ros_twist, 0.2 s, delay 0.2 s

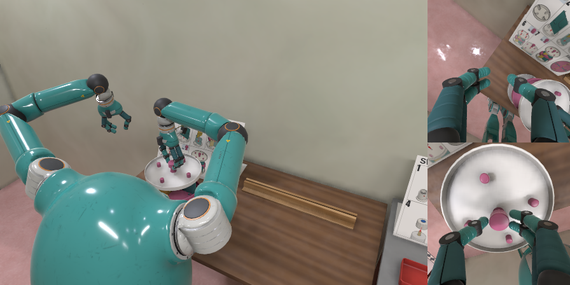R 436 91 1002, -1 -3 -100, -41 -91 3, 35, tips 0 -27 145, 12 26 146, -12 25 146. L 465 338 1096, 33 7 -94, 43 -90 9, 29, tips 0 24 146, 12 -22 146, -12 -22 147. Base. Camera -431 -471 1753, 77 34 -55, 39 -92 -3

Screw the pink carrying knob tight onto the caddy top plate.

right_twist: {linear: {x: 0.000, y: 0.000, z: 0.000}, angular: {x: 0.00, y: 0.00, z: 0.00}}
right_gripper: {position: 0.027}
right_thumb: {thumb_x: 0.000, thumb_y: 0.000, thumb_z: 0.000}
right_index: {index_x: 0.000, index_y: -0.012, index_z: -0.002}
right_middle: {middle_x: 0.000, middle_y: -0.009, middle_z: -0.002}
left_twist: {linear: {x: 0.000, y: 0.000, z: 0.000}, angular: {x: 0.00, y: 0.00, z: 0.00}}
left_gripper: {position: 0.029}
left_thumb: {thumb_x: 0.000, thumb_y: 0.000, thumb_z: 0.000}
left_index: {index_x: 0.000, index_y: 0.000, index_z: 0.000}
left_middle: {middle_x: 0.000, middle_y: 0.000, middle_z: 0.000}
cmd_vel: {linear: {x: 0.000, y: 0.000}, angular: {z: 0.00}}
